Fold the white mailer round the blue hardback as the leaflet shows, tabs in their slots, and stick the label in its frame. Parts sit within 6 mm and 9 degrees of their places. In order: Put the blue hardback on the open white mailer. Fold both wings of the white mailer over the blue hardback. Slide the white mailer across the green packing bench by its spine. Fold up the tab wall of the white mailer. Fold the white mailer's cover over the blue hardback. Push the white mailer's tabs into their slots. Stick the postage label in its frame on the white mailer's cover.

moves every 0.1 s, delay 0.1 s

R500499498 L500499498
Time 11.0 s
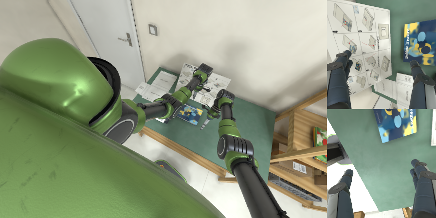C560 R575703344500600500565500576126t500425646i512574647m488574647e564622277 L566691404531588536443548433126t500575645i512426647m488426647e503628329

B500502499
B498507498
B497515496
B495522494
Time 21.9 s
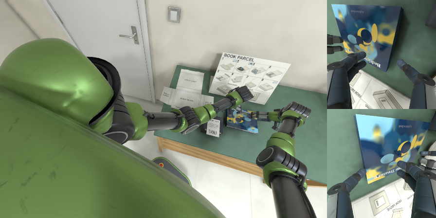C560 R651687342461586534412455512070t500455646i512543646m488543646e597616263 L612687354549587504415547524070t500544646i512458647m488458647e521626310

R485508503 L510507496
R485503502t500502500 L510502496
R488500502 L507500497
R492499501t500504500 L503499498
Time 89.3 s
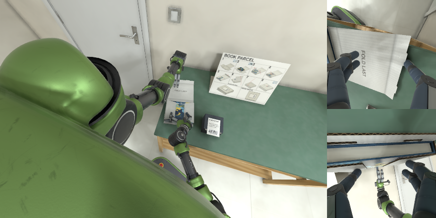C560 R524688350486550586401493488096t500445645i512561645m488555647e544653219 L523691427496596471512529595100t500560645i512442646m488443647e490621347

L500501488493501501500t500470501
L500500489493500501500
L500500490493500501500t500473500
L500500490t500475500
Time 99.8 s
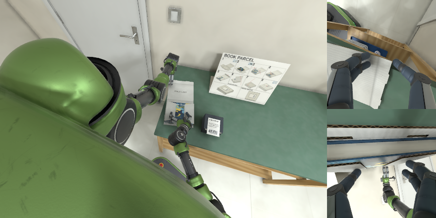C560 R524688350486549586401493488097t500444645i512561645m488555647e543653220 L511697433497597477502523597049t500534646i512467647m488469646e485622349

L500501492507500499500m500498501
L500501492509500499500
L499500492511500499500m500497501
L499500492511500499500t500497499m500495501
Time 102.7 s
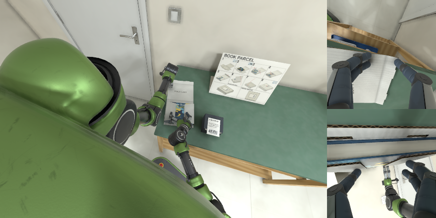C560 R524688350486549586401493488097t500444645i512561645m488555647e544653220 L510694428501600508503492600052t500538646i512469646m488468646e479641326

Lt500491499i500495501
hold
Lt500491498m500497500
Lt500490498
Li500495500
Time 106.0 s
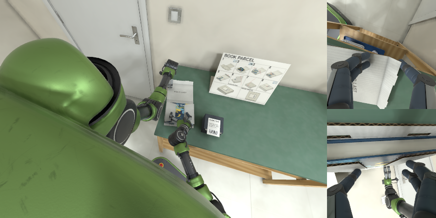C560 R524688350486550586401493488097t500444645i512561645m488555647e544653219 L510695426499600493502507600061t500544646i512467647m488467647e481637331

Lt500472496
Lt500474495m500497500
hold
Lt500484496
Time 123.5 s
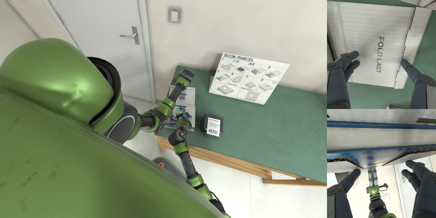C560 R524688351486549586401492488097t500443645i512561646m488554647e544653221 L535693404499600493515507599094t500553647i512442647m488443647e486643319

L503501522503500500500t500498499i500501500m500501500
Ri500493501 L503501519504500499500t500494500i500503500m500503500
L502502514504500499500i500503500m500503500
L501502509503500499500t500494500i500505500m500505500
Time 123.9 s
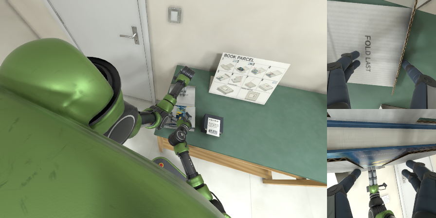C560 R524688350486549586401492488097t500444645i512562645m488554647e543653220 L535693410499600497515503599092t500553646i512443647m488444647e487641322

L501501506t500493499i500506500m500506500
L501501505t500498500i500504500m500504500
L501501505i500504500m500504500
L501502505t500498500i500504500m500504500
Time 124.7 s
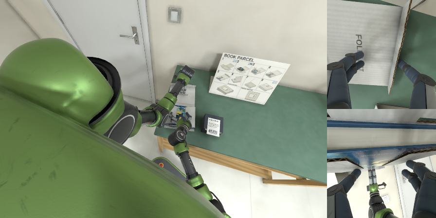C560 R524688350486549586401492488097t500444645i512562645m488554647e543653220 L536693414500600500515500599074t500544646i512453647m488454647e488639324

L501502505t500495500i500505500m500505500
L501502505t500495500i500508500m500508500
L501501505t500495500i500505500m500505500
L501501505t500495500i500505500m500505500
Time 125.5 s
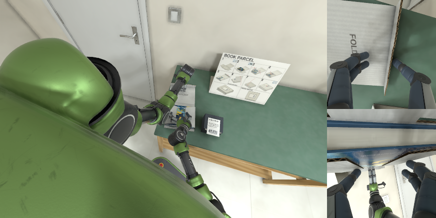C560 R524688350486549586401492488097t500444645i512562645m488554647e543653220 L536694417500600500515500599051t500533646i512465647m488465647e489638327

L501501505t500495500i500506500m500506500
L501501505t500494500i500506500m500506500
L501501505i500506500m500506500
L501501505t500494500i500506500m500506500
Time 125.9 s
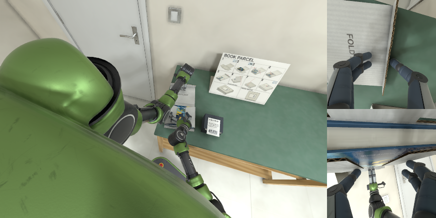C560 R524688350486549586401492488097t500444645i512562645m488554647e543653220 L537694419500600500515500599039t500527646i512471647m488471647e490637328

L501501505i500506500m500506500
L500502505t500494500i500506500m500506500
L500502505i500506500m500506500
L501501505t500494500i500506500m500506500
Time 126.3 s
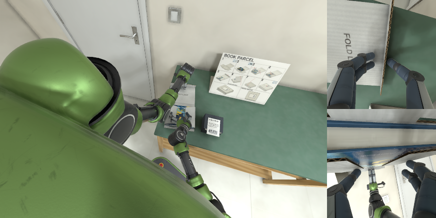C560 R524688350486549586401492488097t500444645i512562645m488554647e543653220 L537694420500600500515500599026t500521646i512478647m488478647e490636329

L501501506i500506500m500506500
L501501505t500495500i500506500m500506500
Lt500497499i500503499m500503499
L500501501t500492497i500506498m500506498
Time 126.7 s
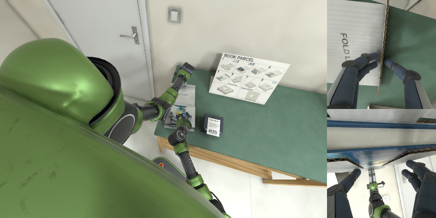C560 R524688350486549586401492488097t500444645i512562645m488554647e543653220 L537694422500600500515500599013t500515646i512485647m488485647e491635331

L500501500t500499500i500502500m500502500
Lt500497500i500504500m500504500
Lt500498502i500503501m500503501
Lt500496500i500505500m500505500
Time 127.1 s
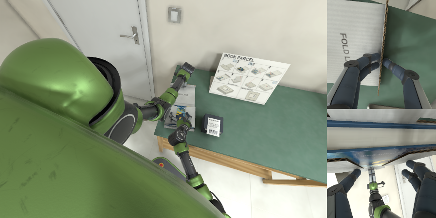C560 R524688350486549586401492488097t500444645i512562645m488554647e543653220 L537694422500600500515500599005t500511645i512489646m488489646e491635331

Lt500496500i500505500m500505500
Lt500499500i500501500m500501500
Lt500494497i500504498m500504498
Lt500489495i500507496m500507496
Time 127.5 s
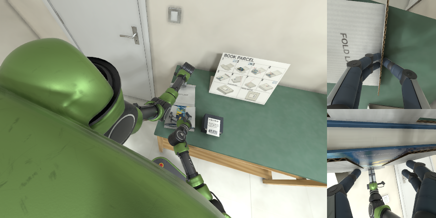C560 R524688350486549586401492488097t500444645i512562645m488554647e543653220 L537694422500600500515500599000t500509646i512491647m488492647e491635331

Lt500486493i500510495m500510495
Lt500487494i500509496
Li500509496
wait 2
R503514499
R503508499
R503505499
R503503498m500501500
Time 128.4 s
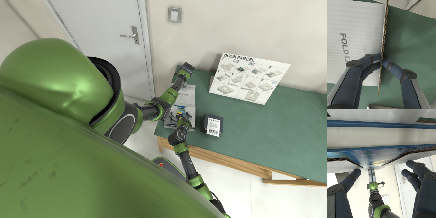C560 R524688350486550585401492488097t500444645i512562645m488554647e543653220 L537694421500600499515501599000t500507645i512492646m488492646e491635330

R503502495
R502503491
R502503486499501501500
R502504481
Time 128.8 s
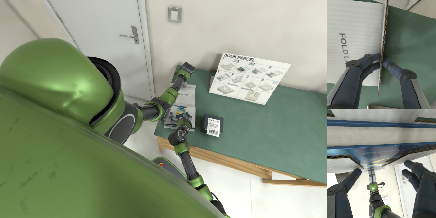C560 R524688348485552584401491488094t500444646i512557646m488555647e543653218 L537694421500600499515501599000t500507645i512492646m488492646e491635329

R502504478
R502504476 L500499499501500500500
R502504478 L500493499502500499500
R502504481 L500485499503500499500
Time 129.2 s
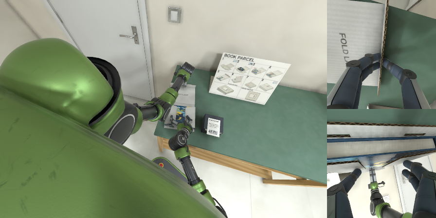C560 R524688342485551585401491489094t500445646i512556646m488555647e545653212 L537694421500600499515501599000t500507645i512492646m488492646e490635329

R501506487 L500479499504500498500
R501508492 L499475498505500498500
R501512496 L499470495507501497500
R501514497 L498463491510501496500
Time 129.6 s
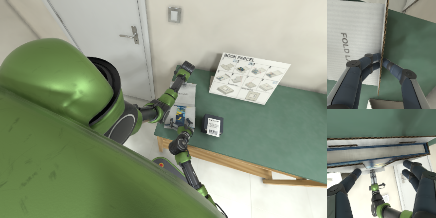C560 R524688338486551585401491488094t500444646i512555646m488555647e547653209 L537688421502600503515497599000t500507645i512491646m488492646e489637327

R502515497 L497458486512501495500
L497457481514500494500
L496458476514500494500
L495459473514501494500
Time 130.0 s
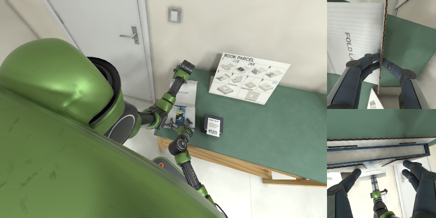C560 R524688339486550586401492488094t500444646i512555646m488555647e547653209 L536676417507598516515483597000t500507645i512491646m488492647e485642319

L494461469514501494500
L494462466514501495500
L494465463514501495500
L493469462513501495500t500490495i500511496m500512495
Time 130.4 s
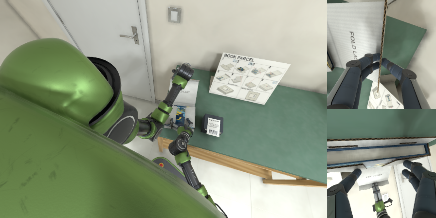C560 R524688338486550586401492488094t500445646i512556646m488555647e547653209 L535662407514594532514466593000t500507645i512492646m488491647e479648307

L493473460512501495500
L493477458511501496500
L492480456510501497500
L492484454509501498500
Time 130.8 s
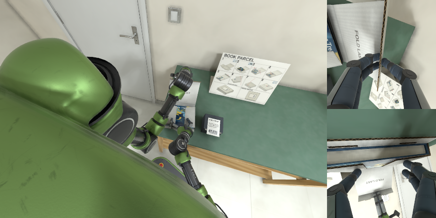C560 R524688339486550586401492488093t500445646i512556646m488555647e547653209 L533652394519587546513451586000t500507645i512492646m488492647e472652294

L492488453509501498500
L492491453508500499500
R501514497 L492495453507500499500
L492498456505500499500
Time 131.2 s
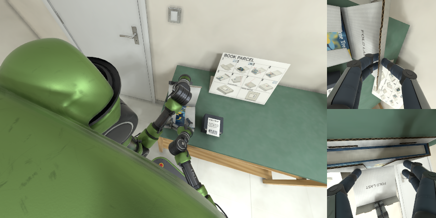C560 R524688339486549586401492488093t500445646i512556646m488555647e547653209 L530647379522580556512441580000t500507645i512492646m488492647e461653281

L494501469
L496501484501500500500
hold
R502514497
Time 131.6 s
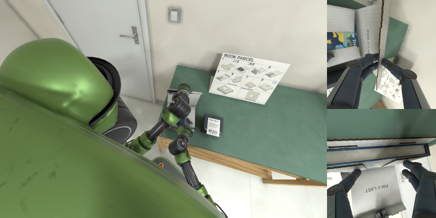C560 R524688339486549586401492488094t500444646i512555646m488555647e547653210 L529646367523577560511437577000t500507645i512492647m488491647e452652274

hold
L499503502t500492497i500507497m500509496
L500502509498500501500t500497499i500503499m500503499
L501500517496500501500t500501500i500499500m500499500
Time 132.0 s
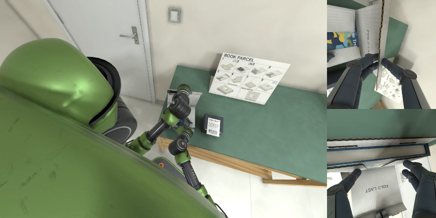C560 R524688339486549586401492488094t500444646i512555646m488555647e547653209 L529646367522577560511437577000t500507645i512492647m488491647e451652274

L502499523495500501500t500502500i500498500m500498500
L503499526493500501500t500503500i500497500m500497500
L504501529489500502500t500504500i500496500m500496500
L505505532484499504500t500513500i500489500m500489500
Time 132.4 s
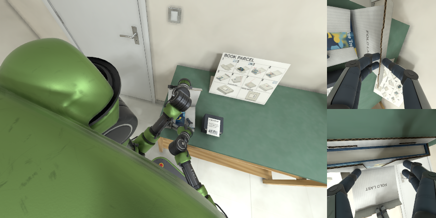C560 R524688339486550586401492488094t500444646i512555646m488555647e547653209 L530646374522581555512442580005t500511646i512489647m488489648e458653278

L506508535480499505500t500523499i500481500m500482499
L507510537478499506500t500527499i500475500m500476499
L507512539477499506500t500518500i500481500
L507514539477500506500t500508500
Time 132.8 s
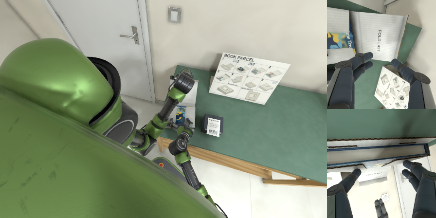C560 R524688339486550586401492488094t500444646i512555646m488555647e547653209 L531649386516592535514463592049t500535645i512469647m488469647e472652293

L506518540477500506500
L506521539479500506500m500499500
L505526537481499505500
L505529534483499504500
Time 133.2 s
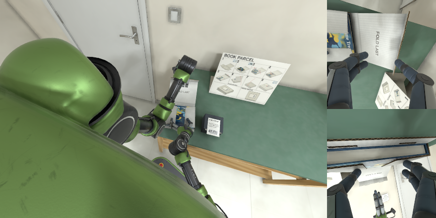C560 R524688338486550586401492488094t500444646i512555646m488555647e547653209 L533656399509599509515490598060t500539645i512462647m488462647e483646312

L504533531486500503500
L504534528488500502500
L503536522491500501500
L503537516493500501500
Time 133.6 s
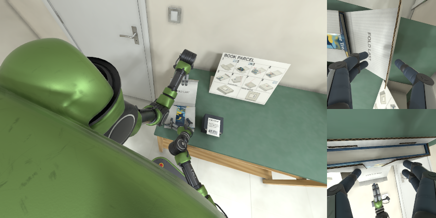C560 R524688338486550586401492488094t500444646i512555646m488555647e547653209 L535667409505599491515508599060t500539645i512462647m488462647e488639325

L501535508495500501500
L500531500497500501500
L499525491498500501500
L498517485499500502500
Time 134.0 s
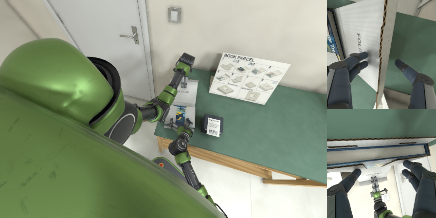C560 R524688338486550586401492488094t500444646i512555646m488555647e547653209 L535679411504599485515515598060t500539645i512462647m488462647e489636329

L497501481500500500500
L497484479501500499500
L496473477502500497500
L496469475502500497500
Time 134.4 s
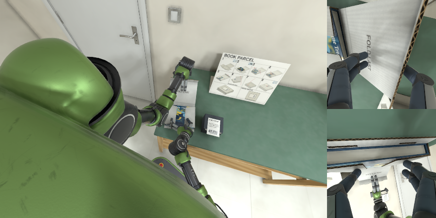C560 R524688338486550586401492488094t500444645i512555646m488555647e547653209 L534679405504599485515514598060t500539645i512462647m488462647e487639324

L496471475502500497500
L496474478501500497500
L497480483501500497500
L498486488
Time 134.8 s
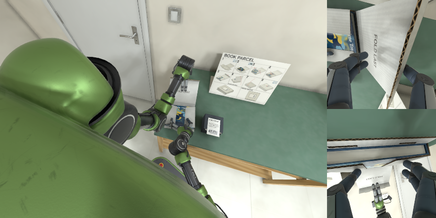C560 R524688338486550586401492488094t500444645i512555646m488555647e547653209 L533669397507599487515511598060t500539645i512462647m488462647e485643319

L499491493
L499495496
hold
hold
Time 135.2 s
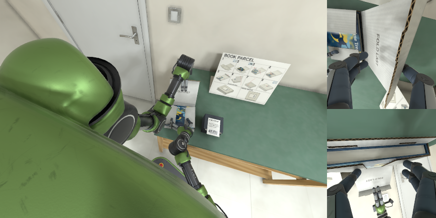C560 R524688338486550586401492488094t500444646i512555646m488555647e547653209 L533666395509599488515511598060t500539645i512462647m488462647e484644317

hold
Lt500499501
hold
hold
L499499499
hold
hold
Lt500500499
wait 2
L497490484505499498500
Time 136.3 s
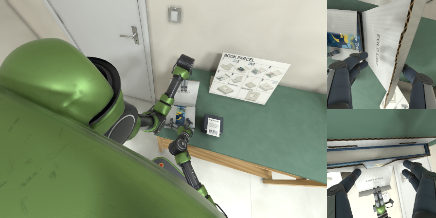C560 R524688338486550586401492488094t500444646i512555646m488555647e547653209 L533666394509599488515511598060t500539646i512462647m488462647e484644317

L494480469510499496500
L492475455514499495500
L492478450514500496500
L492484448513500497500
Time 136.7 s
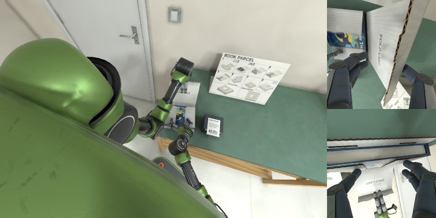C560 R524688338486550586401492488094t500444645i512556646m488555647e547653209 L531660386512599497515501599060t500539645i512462647m488462647e480648308

L492489447512500498500
L492494447511500499500
L492498446509500499500
L492503447507500499500
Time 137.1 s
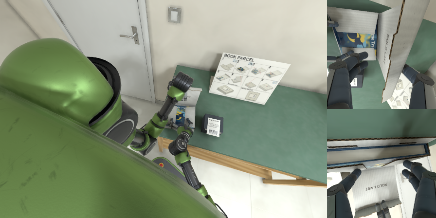C560 R524688339486550586401492488094t500444646i512555646m488555647e547653209 L529656369515598513514485598061t500540645i512462647m488462647e471652291

L492508447
L492512450496500501500t500498500
L493515453487500502500
L494517458479500505500
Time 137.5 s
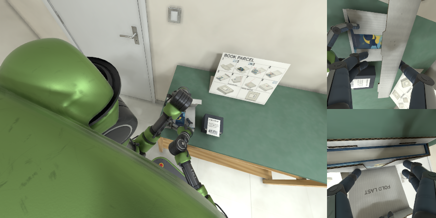C560 R524688339486550586401492488094t500444646i512555646m488555647e547653209 L526658351516597518514480597061t500540645i512462647m488462647e458653278

L495518464476500507500t500497500
R502509497 L497513476482500507500
R502505496 L498509487490500504500
R502501493 L499505494496500502500t500496500
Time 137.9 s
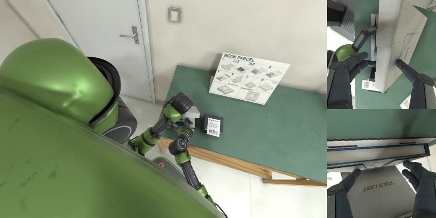C560 R524688339486550586401492488094t500444646i512555646m488555647e547653209 L524663337509599495514504599061t500540645i512462647m488462647e458653279

R501498488 L499504495498500501500
R498497478 L500503495
R496497468499500501500 L500504494499500501500
R497499459498497501500 L499506493500500501500
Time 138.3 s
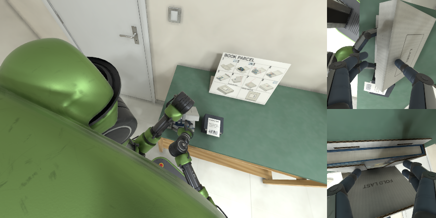C560 R524687335486552584401491489093t500444646i512555646m488555647e548653206 L524665335507599491514508599060t500539646i512462647m488462647e458653278

R498500456497494500500t500499500i500501500 L499509492502501501500
R501500455496490500500 L499513490504501501500
R501500462496489500500 L499514490505500501500
R502500476
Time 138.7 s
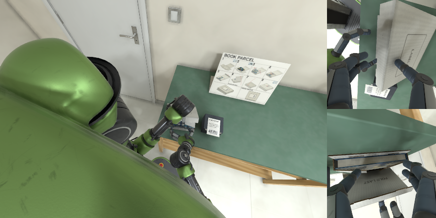C560 R523687321481554582402491483094t500444646i512555646m488555647e554651194 L523668333506600493515506599060t500539646i512462647m488462647e455653277

R501500489499496500500
Lt500498500
hold
hold
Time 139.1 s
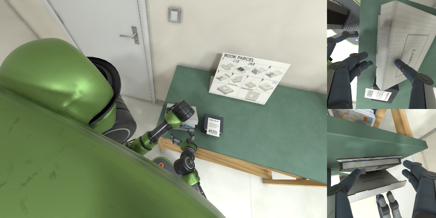C560 R523687315475556579403490476094t500444646i512556646m488555647e557650188 L523670332506600496514503599060t500539646i512462647m488462647e452652276

R499500497500499500500 L500500498
R499500494500498500500 L500502497501500500500t500499500
R501502489497492500500 L500507494503500501500
R504504484495485499500 L499513490505500501500
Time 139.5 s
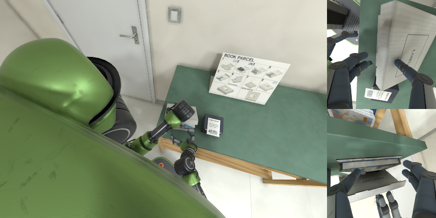C560 R523687314474556579404490475094t500444646i512556646m488555647e557650188 L523670332506600496514503599059t500538646i512462647m488462647e452652275

R505505484494481499500 L499515489506500501500t500499500
R505504488495482499500 L499515491507500501500
R504503492495485499500 L499513493507500500500
R504503495495486499500 L499513495507500500500
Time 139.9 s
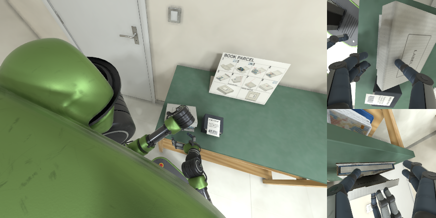C560 R524689309461561569410489458094t500444646i512556646m488555647e555648181 L523675329504600503514497599060t500539646i512462647m488462647e447651274

R504504496495487499500 L499516494508500500500
R504505499496487499500 L499520493510500501500
R505505501496488499500 L499523492511500500500t500499500
R505505504497489500500 L499523493511500499500
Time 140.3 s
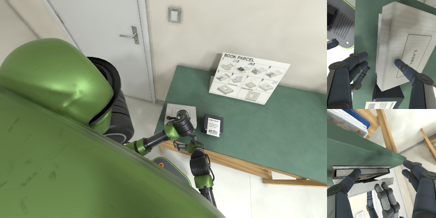C560 R525690307451565558418487445095t500444646i512556646m488555647e551648180 L523680327504599513514487598060t500539646i512462647m488462647e441650274

R504503504498493500500 L499520495510500498500
R502502502499496500500 L499516496509500499500
L499511497506500499500
L499507497504500499500
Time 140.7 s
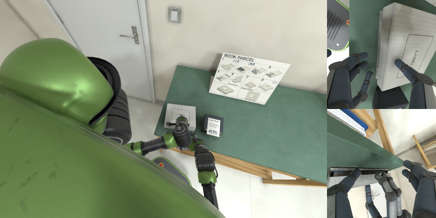C560 R527691309446567551423485438095t500444646i512556646m488555647e548649183 L523687326505597525514474596060t500539646i512462647m488462647e435649275

L499504498
hold
hold
hold
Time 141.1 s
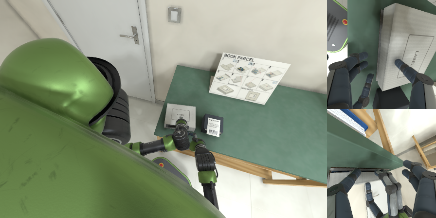C560 R527692309445567551424485437095t500444646i512556646m488555647e548649183 L523689325506596529514470595060t500539646i512462647m488462647e433648276

hold
hold
R499500501
hold
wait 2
